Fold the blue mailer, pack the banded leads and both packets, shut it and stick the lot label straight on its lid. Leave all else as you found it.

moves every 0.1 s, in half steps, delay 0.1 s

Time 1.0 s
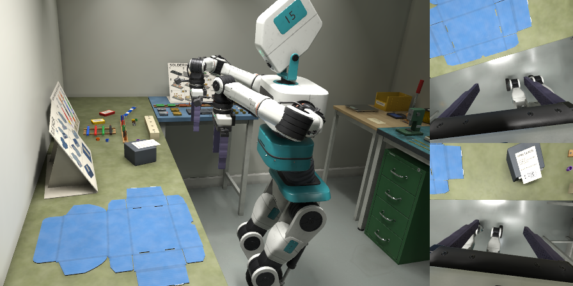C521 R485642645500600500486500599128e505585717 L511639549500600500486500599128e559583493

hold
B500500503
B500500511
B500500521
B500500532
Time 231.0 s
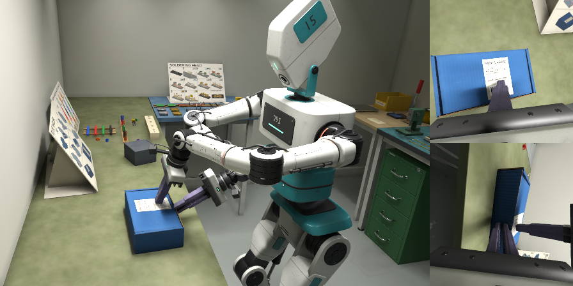C521 R475679529416547472455412485008e486624602 L462671526468593516471474592000e537604464

L520506507e501498497
L515502505e501500497
L508494503e500496500
R503500501e499498498 L503484501e499490503
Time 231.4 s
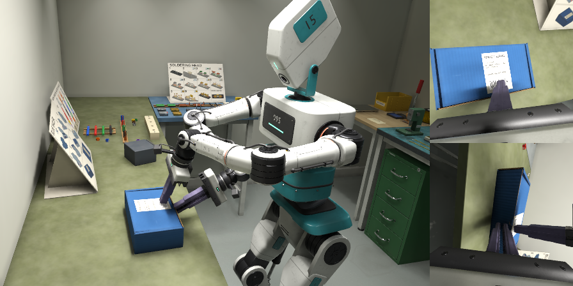C521 R475679529416547472455412485008e486623602 L465671527469594516470474592000e538602462

R512502504e501500491 L501476502
R515500505e501502493 L501480502
Re503504497
hold
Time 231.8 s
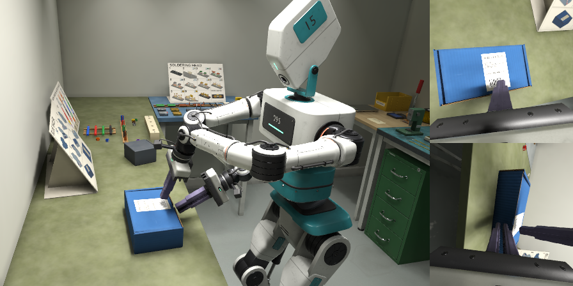C521 R477679529416547472455412485008e486623601 L465667527469594516470474592000e538600462

hold
R512494502500500500540 L499484498500500500540
R520482507500500500540 L502466495500500500540
R518456508500500500540 L509448481500500500540
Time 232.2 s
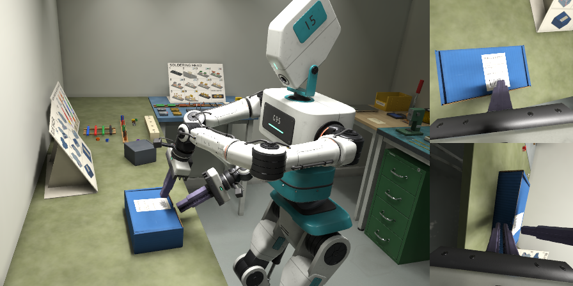C521 R479678530416547472455412485008e486624601 L465665527469594516470474592000e538600462

R510432504501500502540 L517438463499500503540
R510426509500502504540 L531442438499498503540
R512432513497502508533e494464492 L544452417499498503540e562476436
R512448513497500508500e495440478 L549460409498498505532e575480430
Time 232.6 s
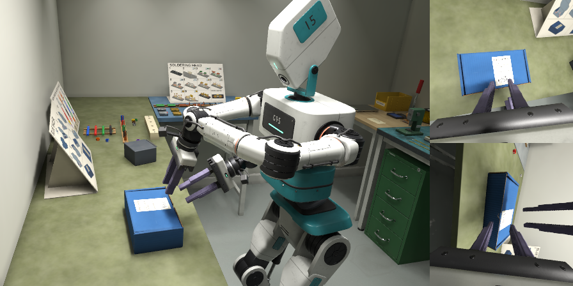C521 R482664532415545472457411486049e485619601 L471653516467593516470474592049e544594455

R511468511497500508500e500426468 L550466410e576490438
R505486507e503450475 L545470419499500503500e570496450
R499496503 L537474433499500503500e560494462
L526482453e542496476
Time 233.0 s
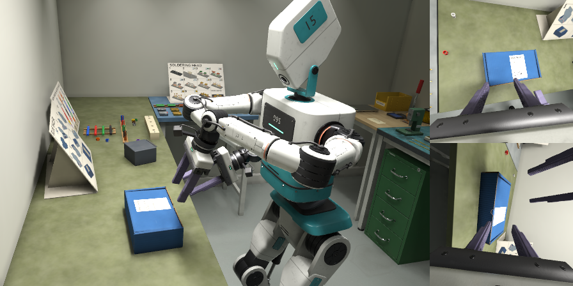C521 R484658533413541471461409488060e485607596 L481645497463592515471474592070e561592441

L518490469
L508496484
L502500495498500501500
hold
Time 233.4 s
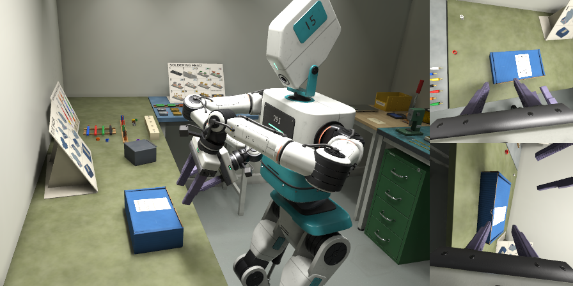C521 R483658534413541472461409488060e485606596 L484643492463592514470474592070e568591437

hold
hold
hold
hold
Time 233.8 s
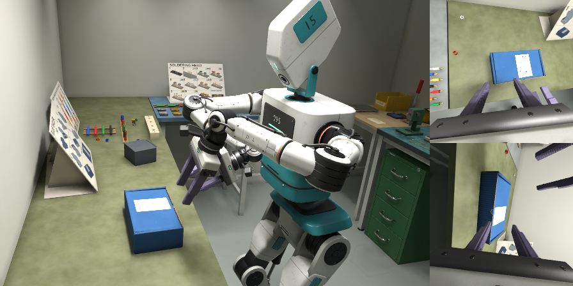C521 R483658534413541472461409488060e485606596 L484643492463592514471474592070e568591437

hold
hold
hold
hold
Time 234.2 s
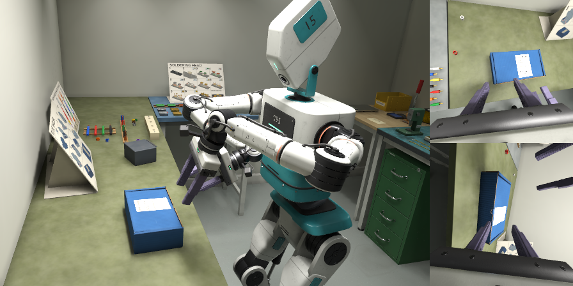C521 R483658534413541472461409488060e485606596 L484643492463592514471474592070e568591437

done
